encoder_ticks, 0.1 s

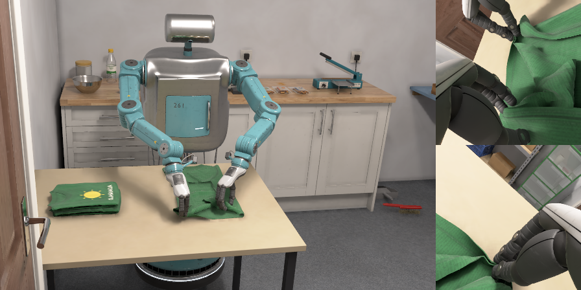R joints 80 9 -81 41 53 -47 41, 712 -103 30, 0 8 -100, 100 4 0, 0, tips 14 35 126, 21 49 125, 4 48 126. L joints 77 15 -78 54 73 -42 -15, 664 60 28, 11 3 -99, -65 76 -5, 35, tips 15 -22 124, 21 -72 126, 4 -72 126. Torso joints 275. Base. Camera 2229 -354 856, -91 22 -35, 21 98 5
2958,2151,1126,2518,2656,1517,2513,0,14,35,126,21,49,125,4,48,126,2920,2217,1163,2659,2877,1565,1878,35,15,-22,124,21,-72,126,4,-72,126,275,0,0,2048

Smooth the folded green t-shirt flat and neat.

2958,2151,1126,2518,2656,1518,2513,0,17,54,120,20,40,122,5,43,123,2914,2211,1163,2648,2877,1572,1871,35,15,-22,124,21,-71,126,4,-72,126,275,0,0,2048
